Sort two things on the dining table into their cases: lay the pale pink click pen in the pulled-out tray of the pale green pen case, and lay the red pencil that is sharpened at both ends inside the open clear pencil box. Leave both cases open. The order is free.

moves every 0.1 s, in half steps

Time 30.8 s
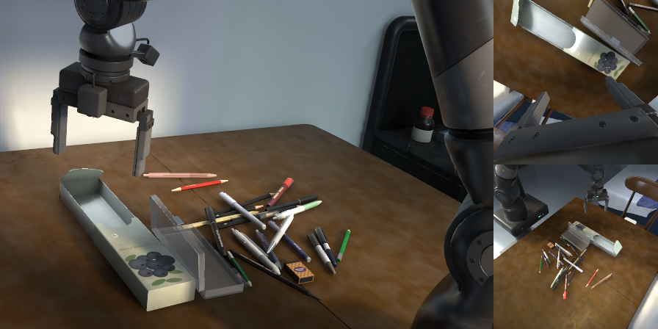C522 R460594472495600508597507476110e539482431

hold
R503502510500502500500
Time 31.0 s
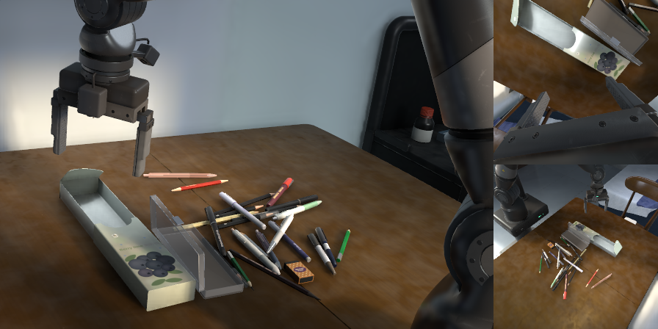C522 R460595472495600508597507476110e539482431

R508506525502504499490
R516514548506508498500
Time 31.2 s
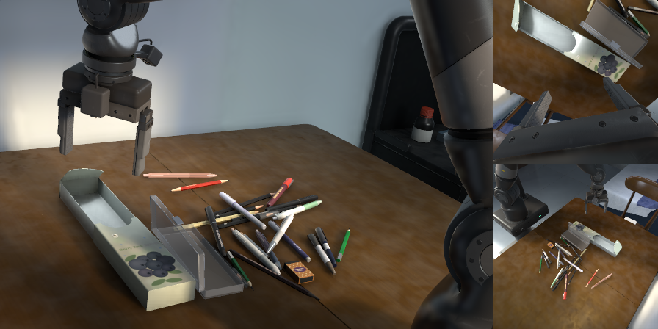C522 R461595475496599509596506474100e538482432

R524520566508512498487
R530526585509516495500
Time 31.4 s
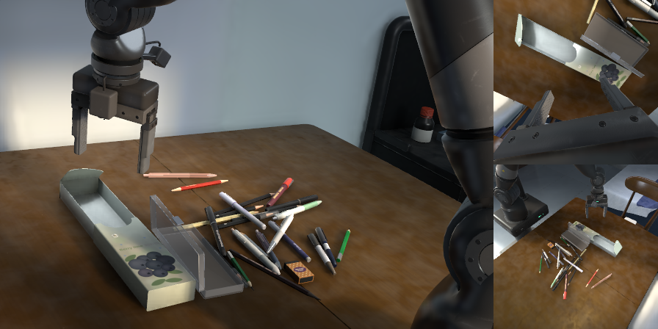C522 R463597481497599511595506471091e537483434

R533528594513520494485
R534530596514524491500
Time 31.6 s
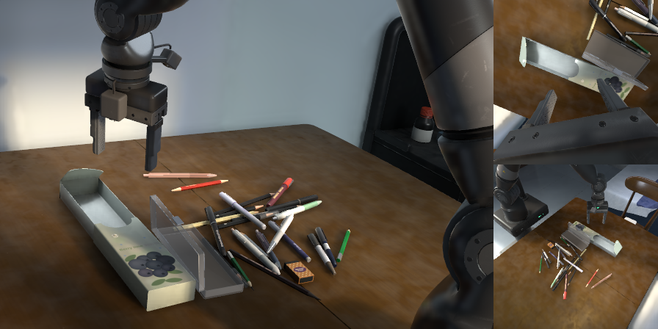C522 R467601493501599516593505463076e535485437

R533530594514526491483
R533528594516528491500
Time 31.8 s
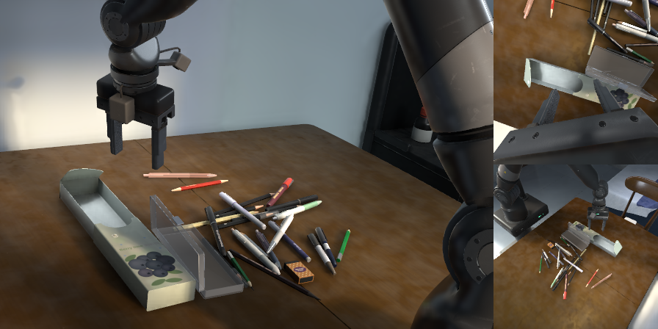C522 R470604502506598520589504454063e532488439

R533528594516528491483
R532528593515528489500
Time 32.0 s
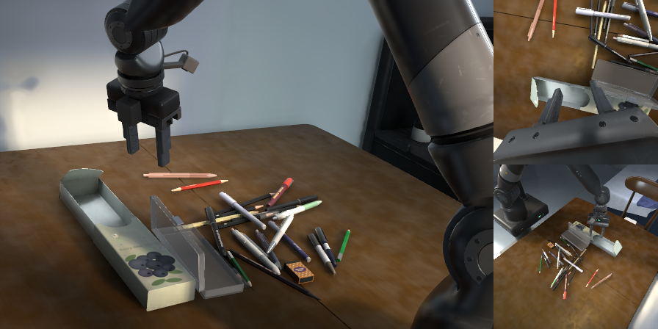C522 R474607512512596525584504446050e528491442

R532528593513528487487
R532528591513526487500e450548529
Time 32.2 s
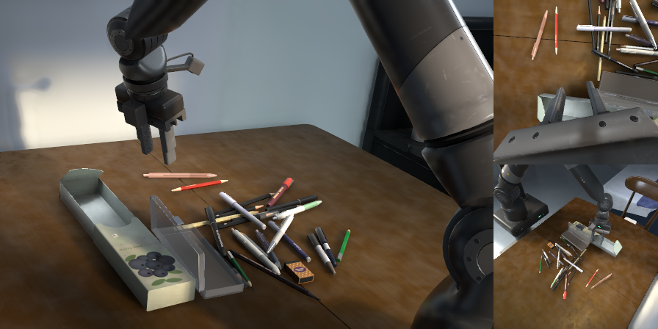C522 R477610521519594527578502437041e524495445

R534530592513526487491
R534532592512526486500
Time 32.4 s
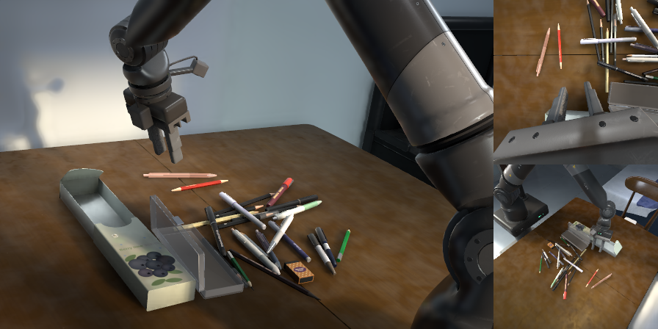C522 R480612528524593529574502432033e519500449

R535534596510524486500
R533538588509520489500
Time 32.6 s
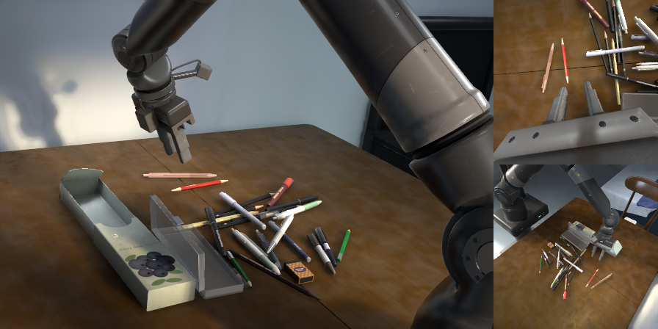C522 R484616540533590529566500425033e515507454

R534538579508518491500
R529536562506514492500
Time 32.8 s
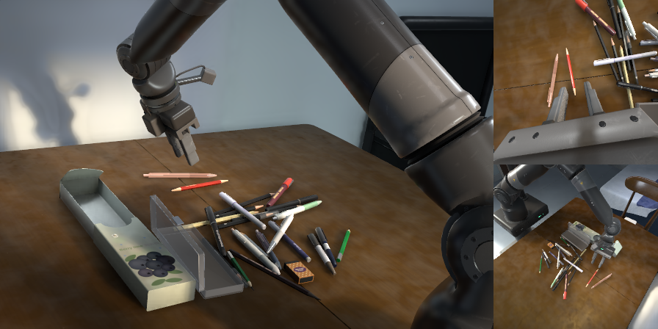C522 R488620548537588529561500421033e512513459

R523532543503508495500
R511522522
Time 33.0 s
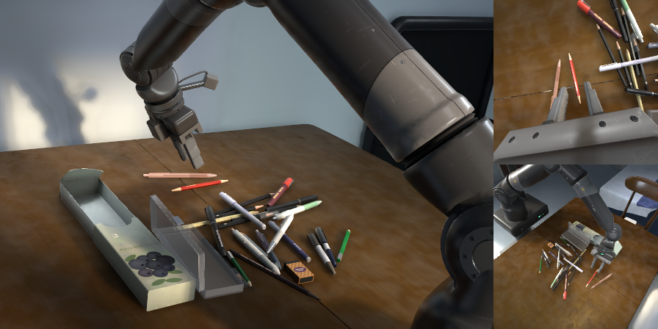C522 R490624552540587528559499419033e511517462

R507508508502502499500
hold
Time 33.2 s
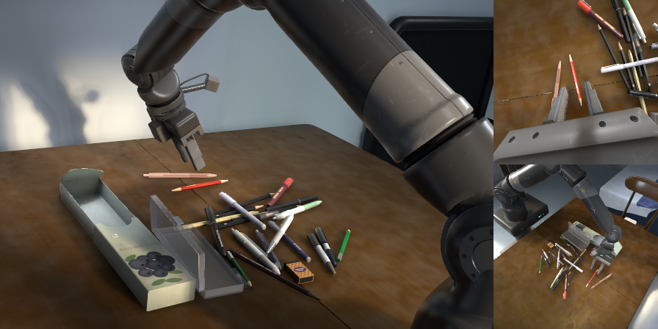C522 R490624552540587529559500419033e511518463

hold
R501502502500500500496
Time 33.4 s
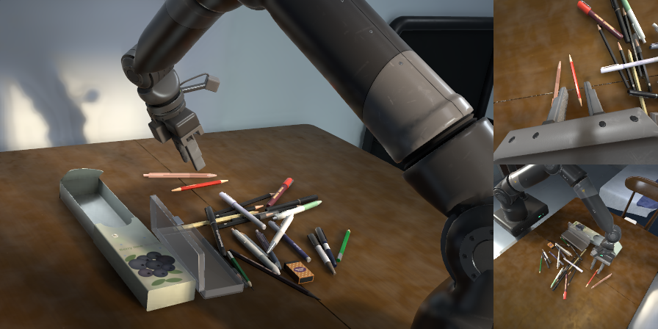C522 R490624552540587529559500419033e510518463

R506514506
R513530513
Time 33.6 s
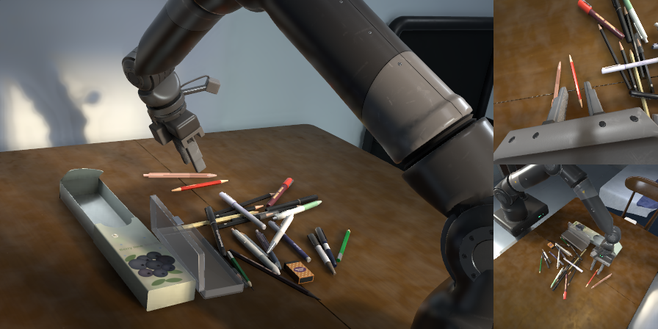C522 R491626553540587529559500419033e510519464

R518538515
R518538515500500500496
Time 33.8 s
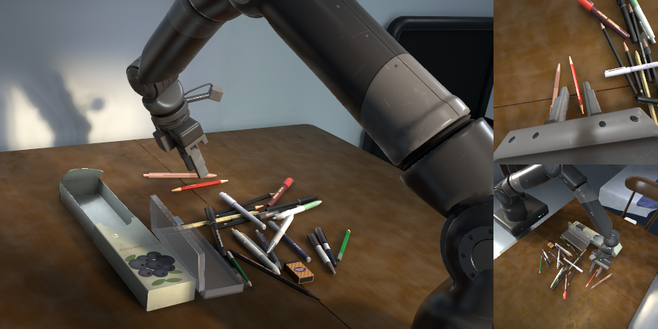C522 R493630555540587529559500419027e510521466

R514532512500500500496
R511526509501500502496
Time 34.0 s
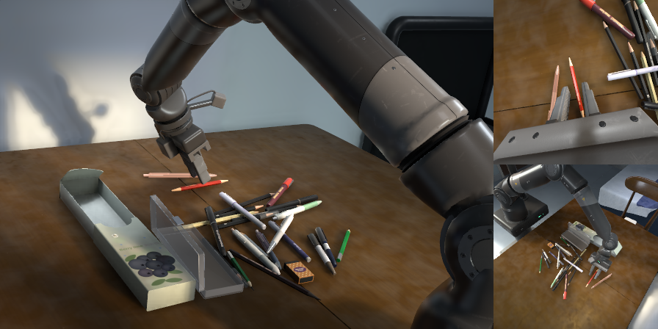C522 R494633556540587529559500419023e510523467

R509520508501498502496
R508518506500500500496
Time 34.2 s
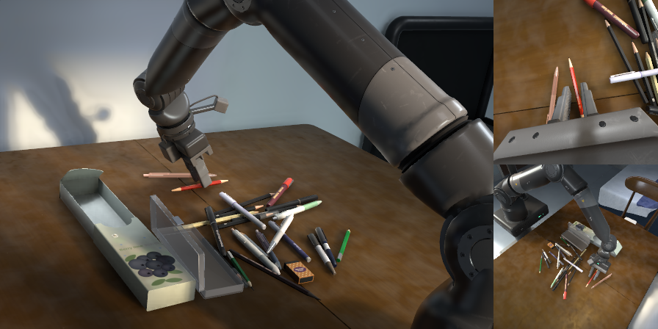C522 R495635557540587529559500419019e510524468

R505510503
R503504501500500500500
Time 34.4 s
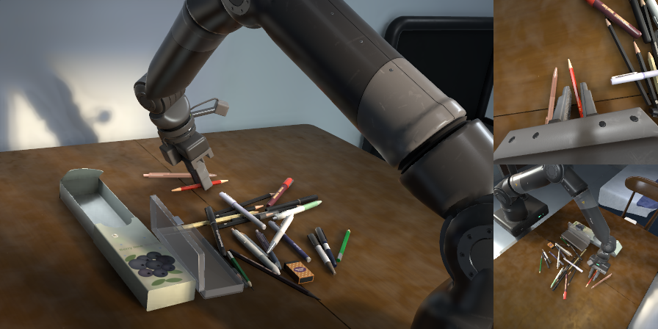C522 R496636557540587529559500419019e510525469

hold
R500500500500500500496
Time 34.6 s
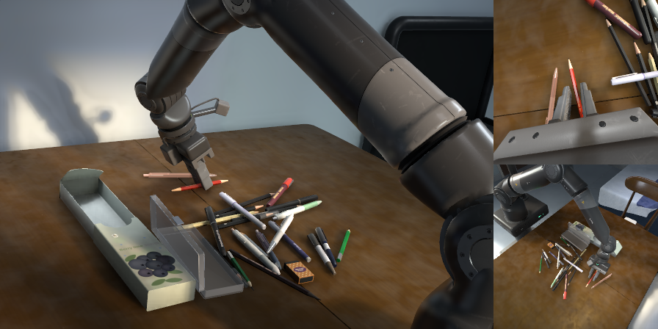C522 R496637557540587529559500419016e510525469

hold
R500498500500500500496
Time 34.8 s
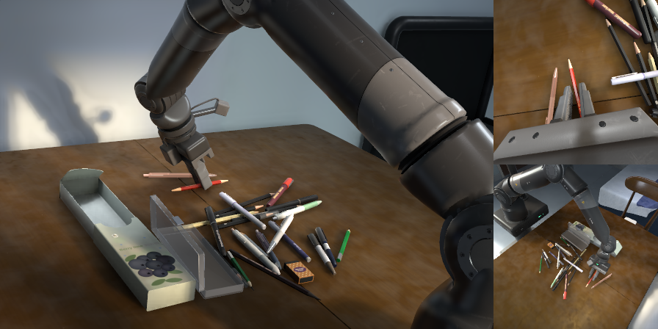C522 R496637557540587529559500419015e510525469

hold
R500500500500500500497
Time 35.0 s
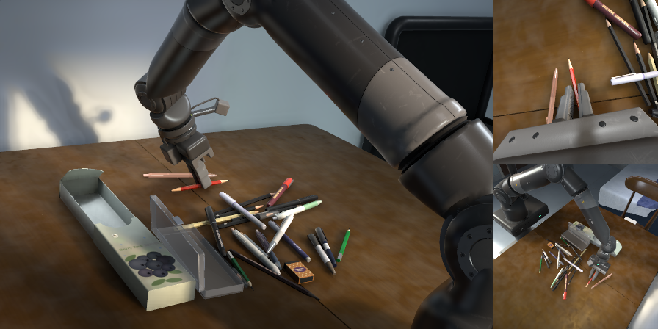C522 R496636557540587529559500419008e510525469

hold
R500500500500500500497
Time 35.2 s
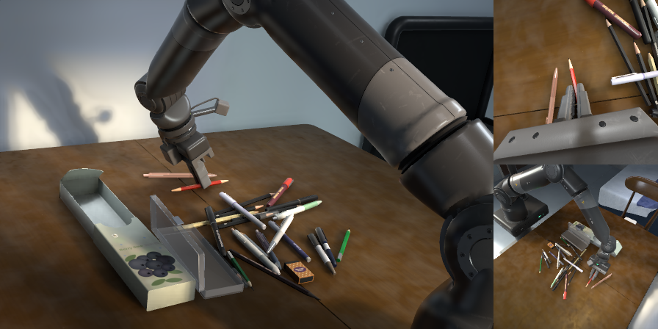C522 R496636557540587529559500419007e510525469

hold
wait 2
R500486500
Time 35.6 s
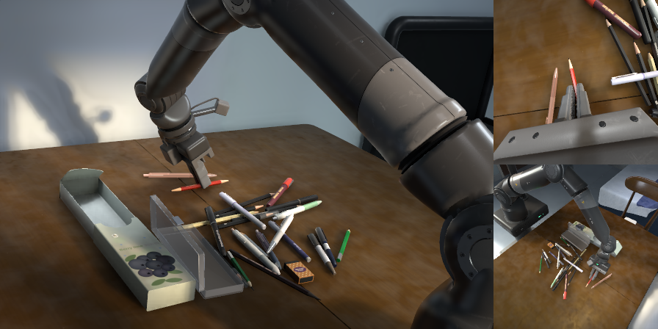C522 R496636557540587529559500419007e510525469

R499470498500498500500
R499450492501494502500
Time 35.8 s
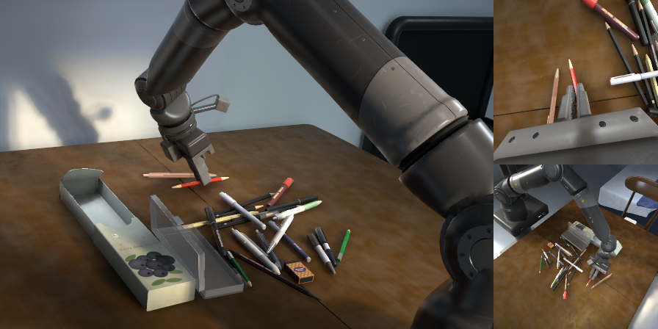C522 R496635557540587529559500419007e511523468

R502444480501490502500e512450467
R506444460503480503500
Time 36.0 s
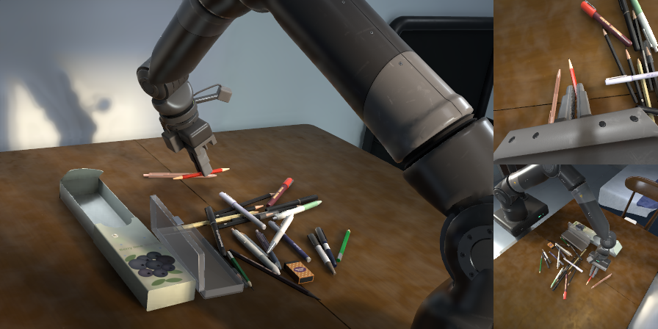C522 R496628555538587531562501421007e512518465

R507452439503470503500
R508462428504464505500
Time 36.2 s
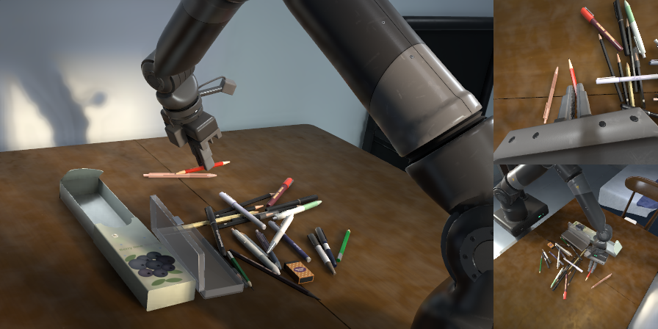C522 R497623549533587536570503428007e514510459

R507476430502462506500
R508484434502462506500
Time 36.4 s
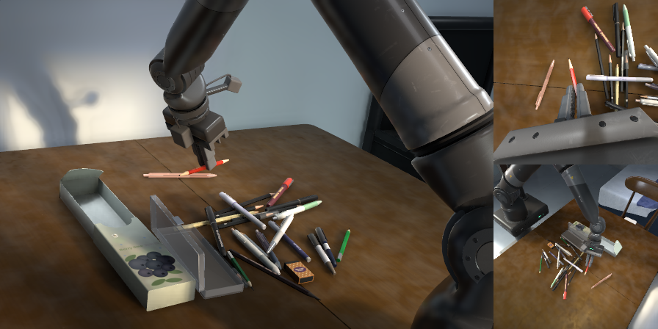C522 R497620542526587541579505438007e518503452

R509488436502462506500
R507490437502462506500
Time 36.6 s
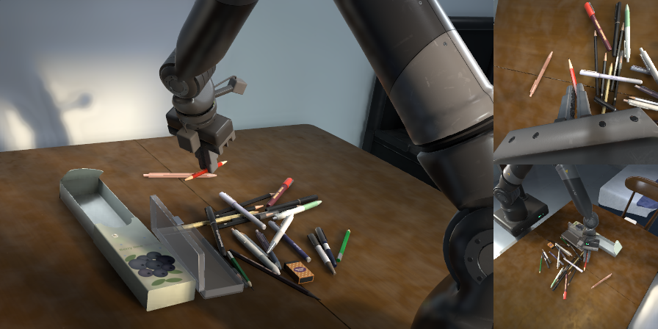C522 R498619535519588545586507450007e522497447

R508494441500460506500
R506496441500460506500
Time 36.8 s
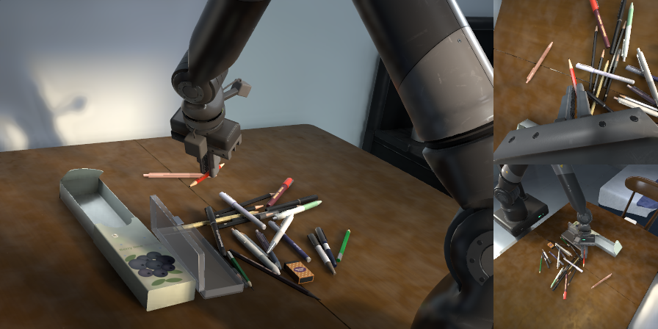C522 R499618529510588547592509462007e525493443

R509496442500462506500
R506496441500462506500
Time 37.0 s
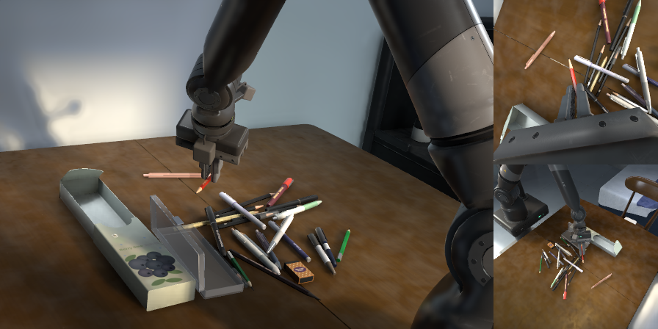C522 R499618523502588548596511476007e529489439

R509494442498462507500
R506496441498462507500
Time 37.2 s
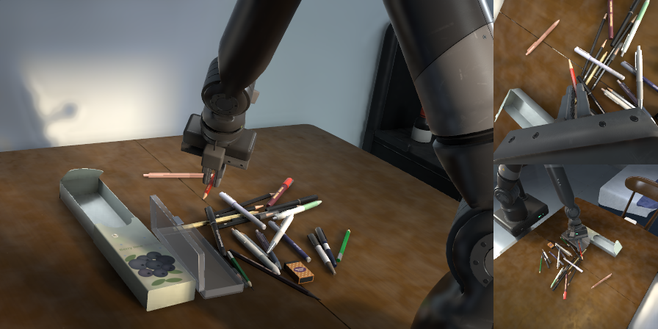C522 R500618519495588548598513486007e532486436

R506496441498462507500
R505498437497462505500
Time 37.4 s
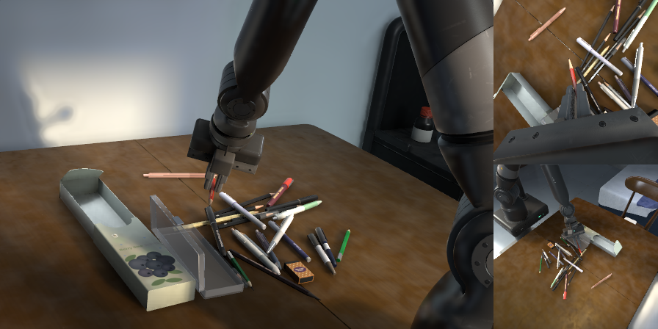C522 R500617513487588546599515499007e536484433

R509498436497462505500
R507500432497460505500
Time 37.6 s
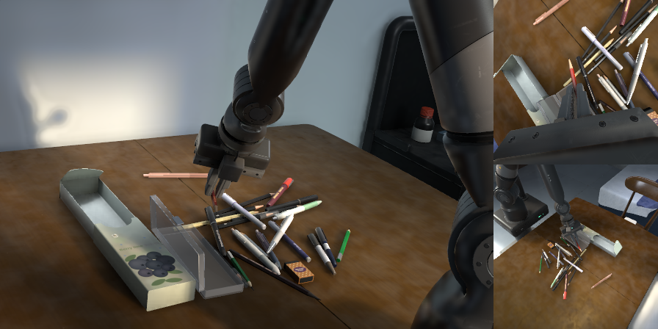C522 R501617505477588543597518516007e539482431

R506502429496462506500
R506504427496464506500
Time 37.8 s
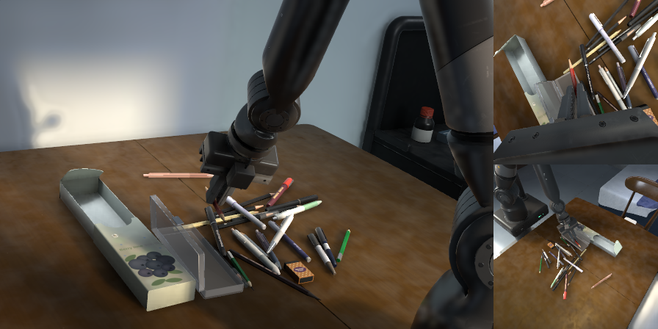C522 R502617497470588538594520529007e542480429

R504508429496468506500
R500518443497476505500
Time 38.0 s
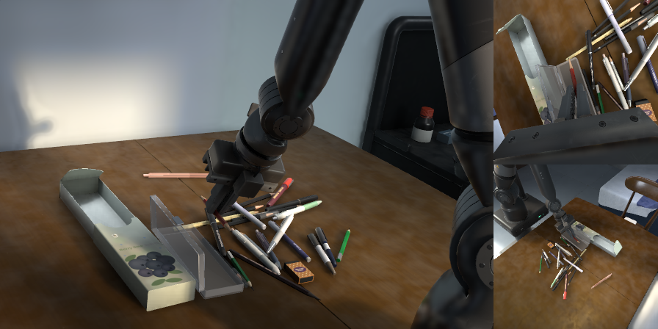C522 R502618492465587534590521537007e544479427

R498522463499484503500
R498516482
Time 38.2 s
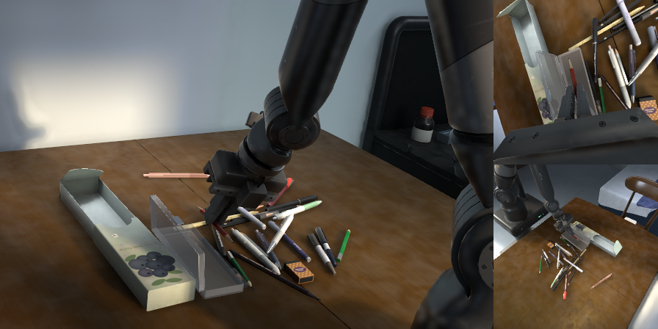C522 R502620486461587530586523545007e542479426

hold
hold
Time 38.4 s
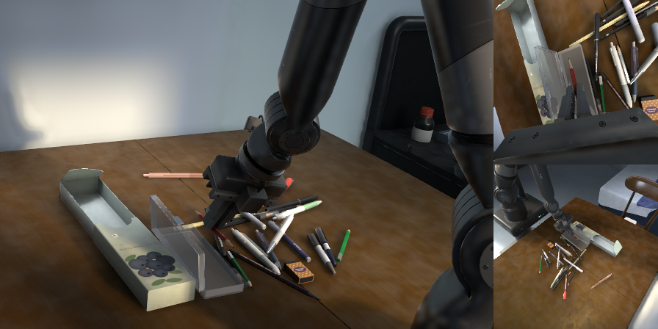C522 R502621485461587530586523546007e541480426

R501498502500498500500
hold
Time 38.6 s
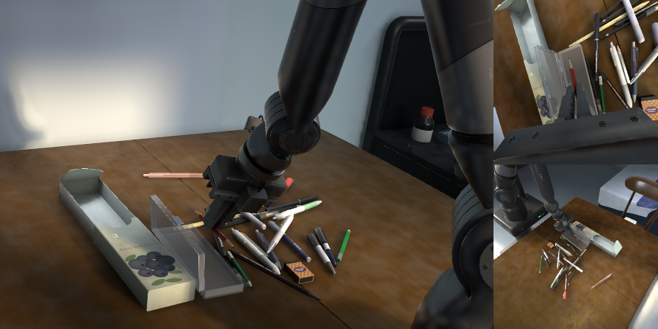C522 R502621485461587530586523546007e541480426

R500500500
R497502499
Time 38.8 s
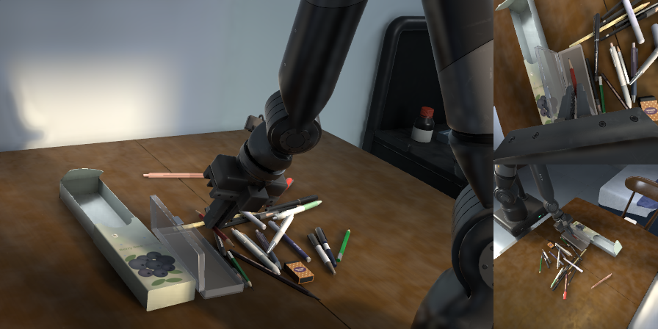C522 R502621485461587530586523546007e541480426

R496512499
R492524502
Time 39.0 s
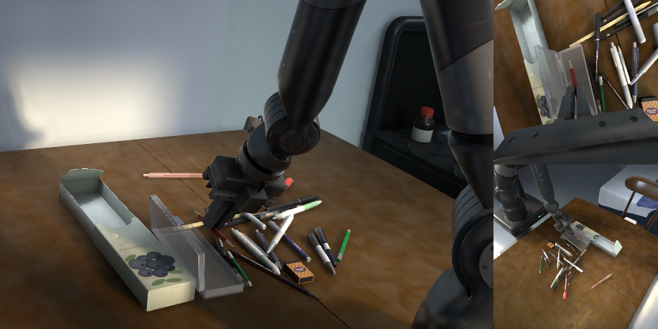C522 R501622485461587529585523547007e540480427

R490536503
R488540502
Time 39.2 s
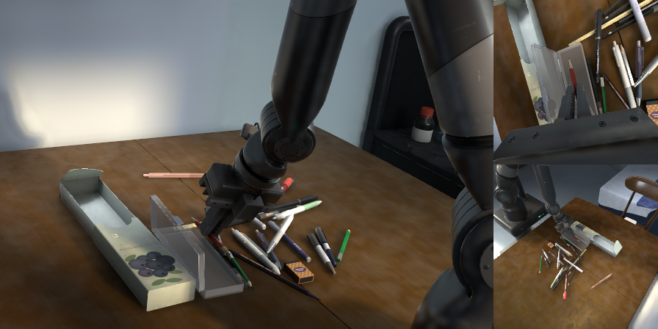C522 R500625485461587529586523546007e534483427

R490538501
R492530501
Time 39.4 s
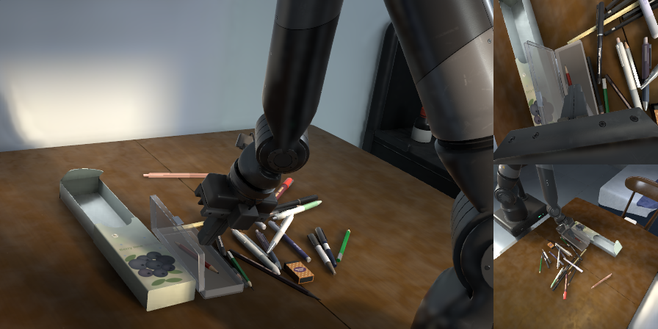C522 R499629485461587529586523547000e528486428

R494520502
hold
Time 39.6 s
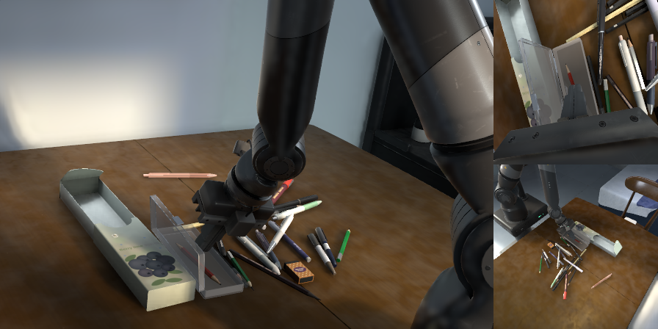C522 R498631486461587529586523546000e525489429

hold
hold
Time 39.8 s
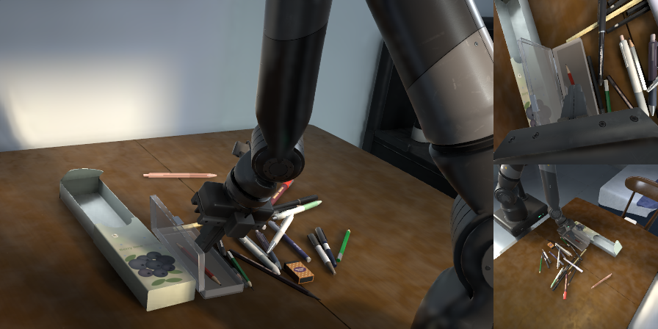C522 R498632486461587529586523547000e525489429

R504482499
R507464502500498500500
